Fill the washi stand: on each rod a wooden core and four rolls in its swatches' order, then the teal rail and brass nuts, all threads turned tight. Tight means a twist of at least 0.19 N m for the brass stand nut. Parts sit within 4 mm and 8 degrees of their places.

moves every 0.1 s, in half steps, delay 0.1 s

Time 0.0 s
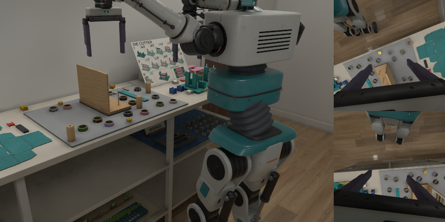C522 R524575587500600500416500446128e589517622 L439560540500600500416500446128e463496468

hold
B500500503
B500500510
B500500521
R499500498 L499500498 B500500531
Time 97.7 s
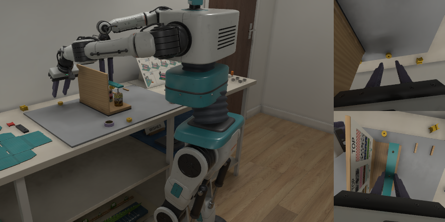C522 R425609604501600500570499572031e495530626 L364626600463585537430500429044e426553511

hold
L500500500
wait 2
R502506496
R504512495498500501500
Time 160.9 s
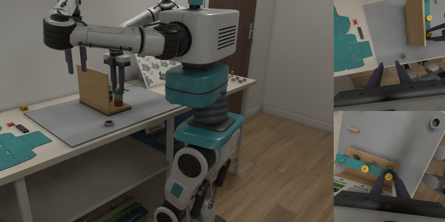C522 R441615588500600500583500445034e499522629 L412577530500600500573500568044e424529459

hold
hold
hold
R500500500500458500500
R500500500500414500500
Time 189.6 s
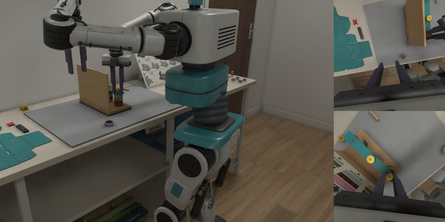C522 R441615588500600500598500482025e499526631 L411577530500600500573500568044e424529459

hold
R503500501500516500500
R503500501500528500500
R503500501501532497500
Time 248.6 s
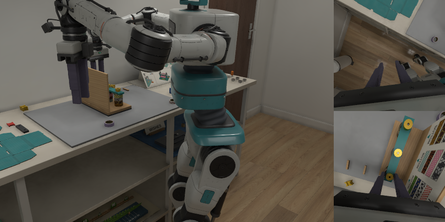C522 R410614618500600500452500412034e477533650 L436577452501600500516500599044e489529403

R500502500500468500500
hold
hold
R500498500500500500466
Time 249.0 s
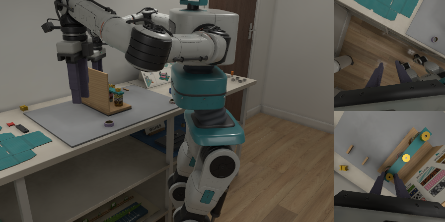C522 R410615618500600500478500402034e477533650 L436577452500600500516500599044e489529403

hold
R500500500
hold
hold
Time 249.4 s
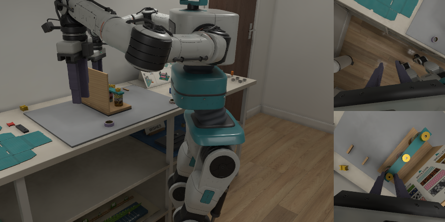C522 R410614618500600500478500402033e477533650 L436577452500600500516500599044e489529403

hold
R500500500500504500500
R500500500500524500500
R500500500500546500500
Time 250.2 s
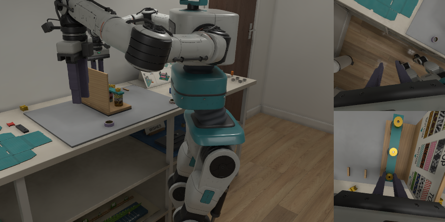C522 R410614618500600500423500436025e477534650 L436577452500600500516500599044e489529403

R500500500500606500500
R501500502500606500500
R501500502500606500500
R501500502500606500500e496496498
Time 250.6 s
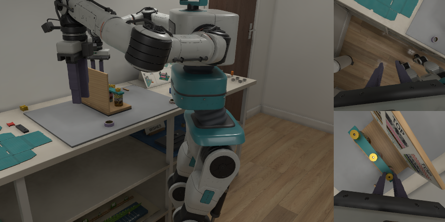C522 R410614618500600500401500511025e477533650 L436577452500600500516500599044e489529403

R500500500500606500500
R500500500500606500500
R501500502500606500500
R501500502498606501500e500496500
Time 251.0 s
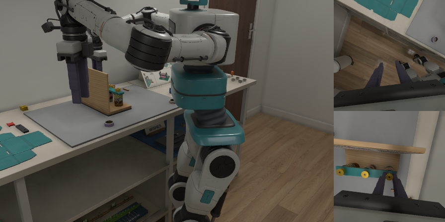C522 R410615618500600500440500580025e477533650 L436577452500600500516500599044e489529403

R501500502498606501500
R500500500500606500500
R500500500499606498500
R500500500499606498500e499494498
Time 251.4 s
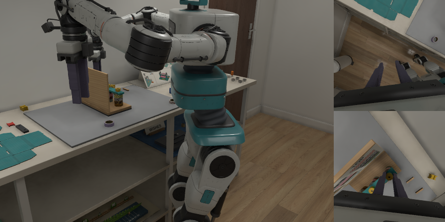C522 R410615618500600500517500599025e477532650 L436577452500600500516500599044e489529403

R500500500500606500500
R500500500500606500500
R500500500500606500500
R500500500500606500500
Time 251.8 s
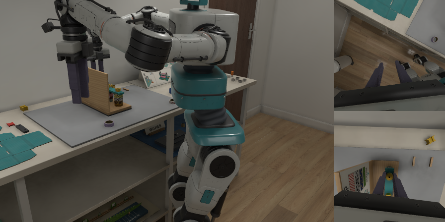C522 R410615618500600500583500556025e477532650 L436577452500600500516500599044e489529403

R500500500500604500500e499492498
R500500500500606500500
R500500500500606500500
R500500500500602500500
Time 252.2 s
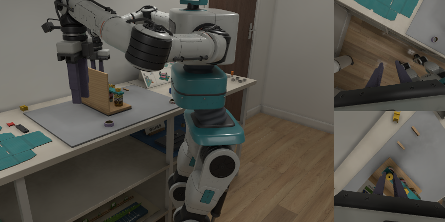C522 R410615618500600500598500478025e477531649 L436577452500600500516500599044e489529403

R500500500500584500500
R500500500500560500510
R500500500500530500500
hold
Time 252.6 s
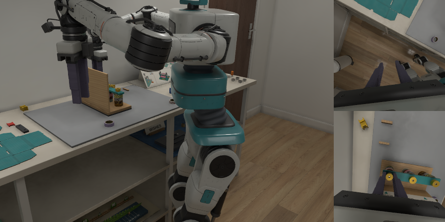C522 R410615618500600500571500430025e477531650 L436577452500600500516500599044e489529403

hold
R500500500500500500500
hold
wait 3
R500500500500478500500
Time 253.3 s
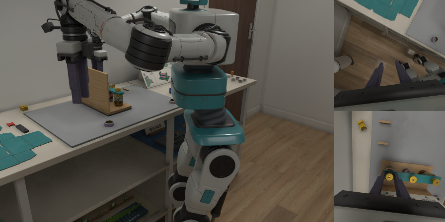C522 R410615618500600500570500429035e477531650 L436577452500600500516500599044e489529403

R500500500500452500500e499494498
R500500500500426500500
R500500500500404500500
R501502502500396500500
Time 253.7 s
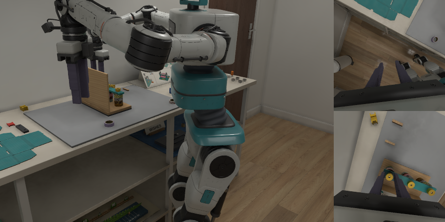C522 R410615618500600500590500457035e477531649 L436577452500600500516500599044e489529403

R500500500500394500500
R500500500500394500500
R500500500500394500500e499494498
R500500500500394500500
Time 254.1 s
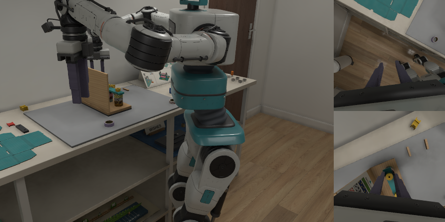C522 R410615618500600500594500535035e477532650 L436577452500600500516500599044e489529403

R497498499501394502500
R500500500500396500500
R500500500500396500500
R501502502500394500500
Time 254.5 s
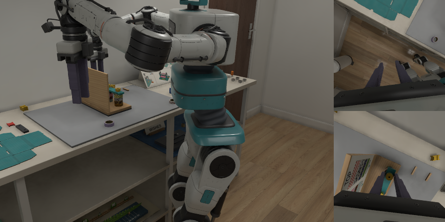C522 R410615618500600500539500592035e477532650 L436577452500600500516500599044e489529403

R500500500500394500500e500500500
R500500500500394500500
R500500500500394500500
R500500500500394500500
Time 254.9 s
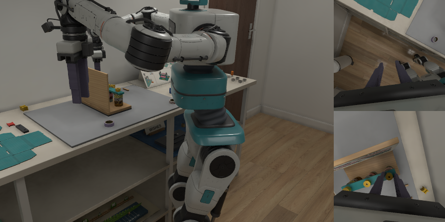C522 R410615618500600500460500592035e477532650 L436577452500600500516500599044e489529403

R500500500500394500500e499494498
R500500500500396500500
R499498498500396500500
R500500500500394500500
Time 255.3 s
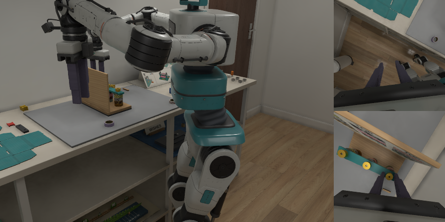C522 R410615618500600500406500534035e477532650 L436577452501600500516500599044e489529403

R500500500500394500500
R501500502500394500500
R500500500500394500500e500498500
R500502500500394500500
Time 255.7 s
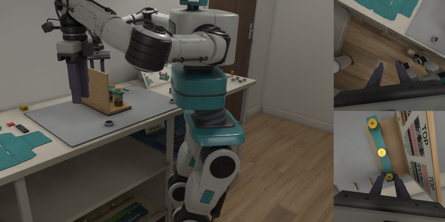C522 R410615618500600500411500455035e477534650 L436577452500600500516500599044e489529403

R500500500500398500500
R500500500502418499500
R500500500503442501500
R500500500500468500500
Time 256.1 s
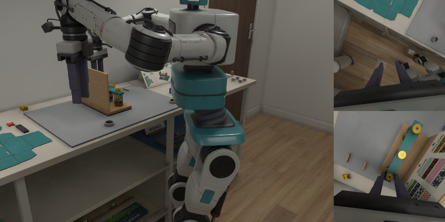C522 R410615618500600500464500407035e477534650 L436577452500600500516500599044e489529403

hold
hold
R500500500500500500465
hold
hold
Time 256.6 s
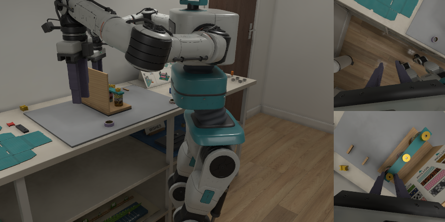C522 R410615618500600500478500402035e477534650 L436577452500600500516500599044e489529403

hold
hold
hold
R500500500500504500500
R500500500500524500500
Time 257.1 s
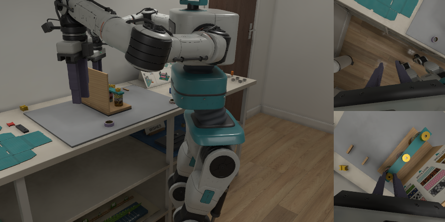C522 R410615618500600500478500402025e477534650 L436577452500600500516500599044e489529403

R500500500500546500500e499490498
R500500500500574500500
R500500500500596500500
R500500500500604500500
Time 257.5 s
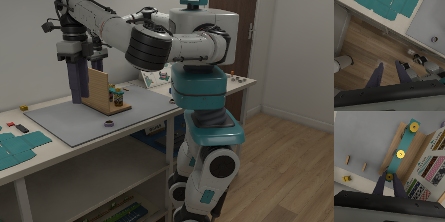C522 R410615618500600500446500416025e477533650 L436577452500600500516500599044e489529403

R500500500500604500500
R500500500500606500500
R500500500500606500500e499492498
R500500500500606500500
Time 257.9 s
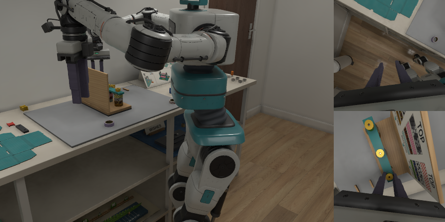C522 R410615618500600500402500481025e477533650 L436577452500600500516500599044e489529403

R500500500500606500500
R500500500500606500500
R500500500500606500500
R500500500500606500500
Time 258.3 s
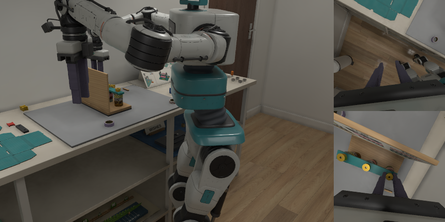C522 R410615618500600500425500566025e477533650 L436577452500600500516500599044e489529403

R500500500500606500500e499492498
R500500500500606500500
R500500500498606501500
R500500500498606501500
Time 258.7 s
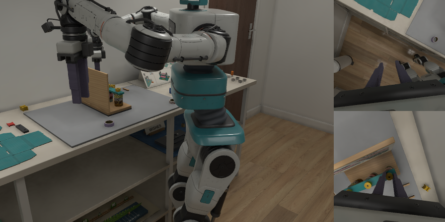C522 R410615618500600500496500600025e477532650 L436577452500600500516500599044e489529403

R500500500500606500500
R500500500499606498500e499494498
R500500500500606500500
R500500500500606500500
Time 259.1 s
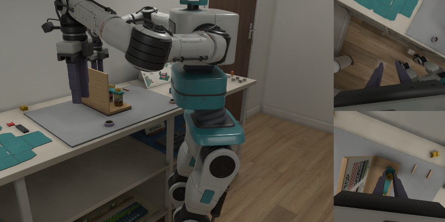C522 R410615618500600500563500578025e477532650 L436577452500600500516500599044e489529403

R500500500500606500500
R500500500500606500500
R500500500500604500500e499494498
R500500500500604500500
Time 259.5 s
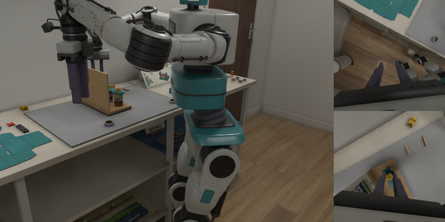C522 R410615618500600500600500508025e477532650 L436577452500600500516500599044e489529403

R500500500500602500500
R500500500500584500500
R500500500500560500510
R500500500500532500509
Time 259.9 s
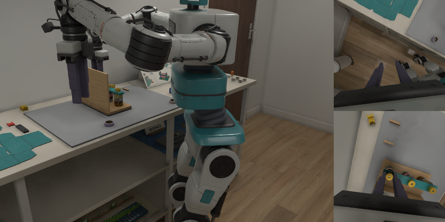C522 R410615618500600500579500439025e477531649 L436577452500600500516500599044e489529403

hold
hold
hold
hold
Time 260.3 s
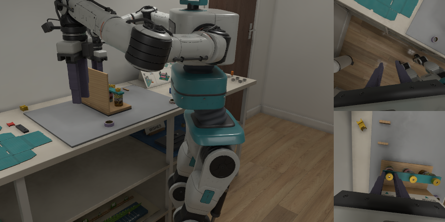C522 R410615618500600500570500429035e476531649 L436577452500600500516500599044e489529403

hold
hold
R500500500500478500500
R500500500500452500500e499494498
R500500500500424500500
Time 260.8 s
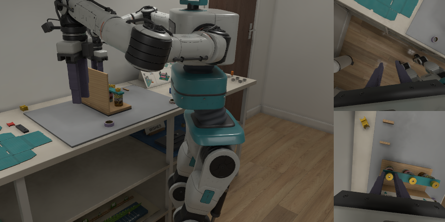C522 R410615618500600500578500438034e477531649 L436577452500600500516500599044e489529403

R500500500500404500500
R501502502500396500500
R500500500500394500500
R500500500500394500500e500498500
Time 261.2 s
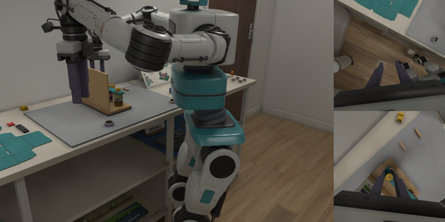C522 R410615618500600500600500506034e477531649 L436577452500600500516500599044e489529403

R500500500500396500500
R500500500500396500500
R500500500500394500500
R500500500500394500500
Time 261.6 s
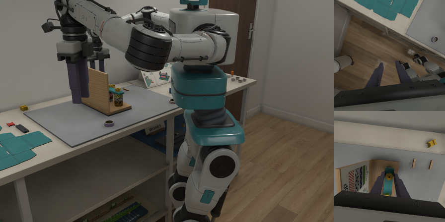C522 R410615618500600500565500576034e477532649 L436577452500600500516500599044e489529403

R500500500500394500500e500500500
R500500500500394500500
R500500500498394501500
R500500500500396500500e500500500
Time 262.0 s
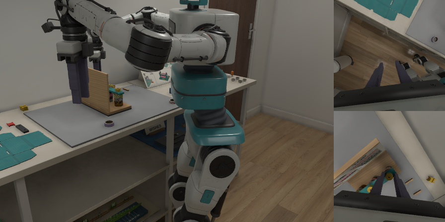C522 R410615618500600500479500598034e477533650 L436577452500600500516500599044e489529403

R500500500500396500500
R499500498500394500500
R500500500500394500500
R501500502500394500500e500498500
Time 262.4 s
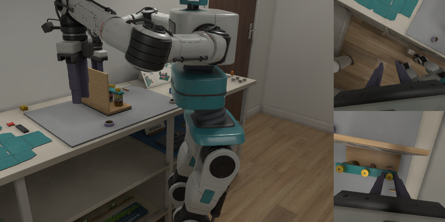C522 R410615618500600500421500561034e477533650 L436577452500600500516500599044e489529403

R500500500500394500500
R499500498500394500500
R500500500500394500500
R499500503500394500500e500500500
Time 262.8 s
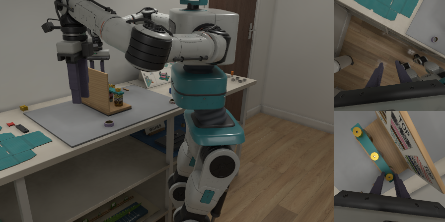C522 R410615618500600500401500484034e477533650 L436577452500600500516500599044e489529403

R501500502500396500500
R499500498500396500500
R500500500500398500500
R500500500501416502500e500498500
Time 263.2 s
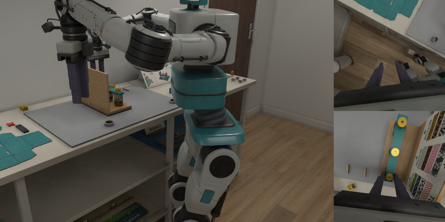C522 R410615618500600500443500418034e477534650 L436577452500600500516500599044e489529403

R500500500501440502500
R500500500500468500500
hold
R500500500
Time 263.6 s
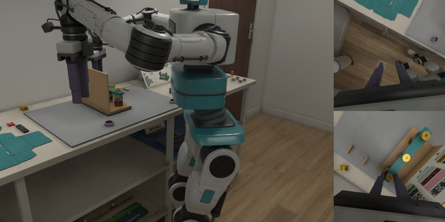C522 R410615618500600500478500402034e477534650 L436577452500600500516500599044e489529403

R500500500500500500466
hold
R500500500
hold
R500500500502504499500
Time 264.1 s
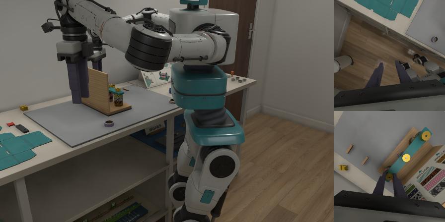C522 R410615618500600500478499402024e477534650 L436577452500600500516500599044e489529403

R500500500502524499500
R500500500500546500500
R500500500500574500500
R500500500500596500500e503494501
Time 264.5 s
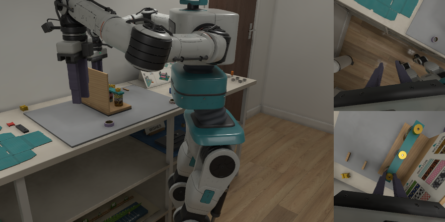C522 R410615618500600500454500411023e477534650 L436577452500600500516500599044e489529403

R500500500498604501500
R500500500500604500500
R500500500500606500500
R500500500500606500500e500498500
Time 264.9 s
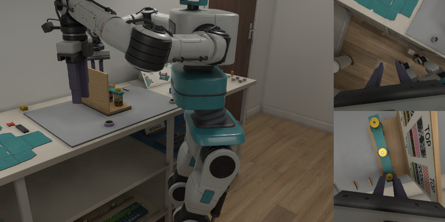C522 R410615618500600500404500471023e477533650 L436577452500600500516500599044e489529403

R500500500500606500500
R500500500500606500500
R500500500500606500500e503494501
R500500500500606500500
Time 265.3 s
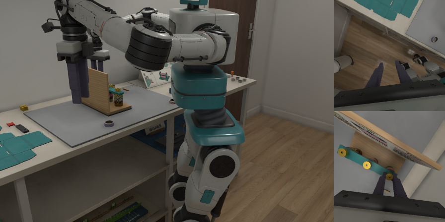C522 R410615618500600500413500550023e477533650 L436577452500600500516500599044e489529403

R500500500500606500500
R500500500500606500500
R500500500500606500500
R500500500500606500500e499492498
